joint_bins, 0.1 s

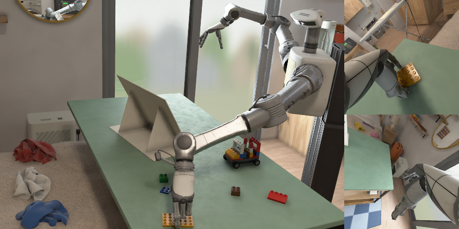R joints 67 106 -50 103 -81 68 -160, 509 -445 331, 0 0 -100, 100 0 0, 104, tips 9 -10 133, 25 112 135, 6 113 135, -11 113 131. L joints 49 76 -75 49 65 -66 97, 513 875 14, 1 0 -100, 18 -98 0, 45, tips 12 -9 132, 16 -93 134, 7 -47 81, -11 -43 71. Torso joints 638. Base. Camera 409 1931 749, 12 -93 -34, -99 -15 6

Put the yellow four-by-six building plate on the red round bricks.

128 128 128 128 128 128 128 255 128 128 128 128 128 128 128 128 128 128 128 128 128 128 128 128 128 128 128 112 128 128 128 128 128 128 128 128 128 128 128 128 128 128 128 128
